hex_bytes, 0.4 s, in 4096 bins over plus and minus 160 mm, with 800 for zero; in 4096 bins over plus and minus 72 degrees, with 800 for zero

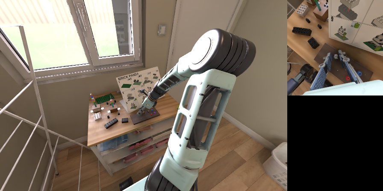R -26 549 517, -44 88 16, 33 0 94, 28. Base. Camera 596, 0 60 80, 100 0 0

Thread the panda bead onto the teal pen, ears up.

7D98008538058017F9CBC800800800
